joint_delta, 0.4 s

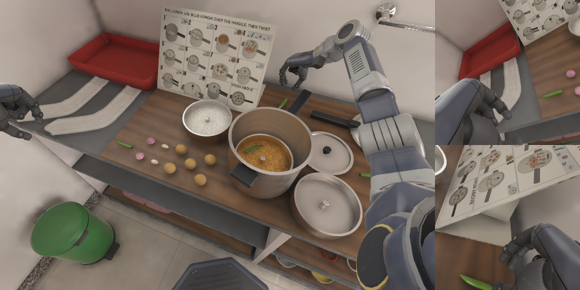R joints 36 72 -43 34 71 -73 -53, 678 -358 112, 2 2 -100, 80 60 3, 24, tips 15 27 125, 23 67 126, 6 66 125, -10 40 66, -21 39 60. L joints 67 64 -42 105 67 -102 1, 458 342 255, 0 0 -100, -97 26 0, 15, tips 15 -26 124, 15 -68 125, 7 -43 74, -10 -41 66, -22 -39 60. Torso joints 553. Base. Head -9 54. Camera 106 -11 604, 57 -9 -82, -15 -99 0

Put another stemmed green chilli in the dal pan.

R489488505467499522465499t500500500i500500500m500500500r500500499l500500500 Lt500500500i500500500m500500500r500500499l500500500 B500500500 E501500
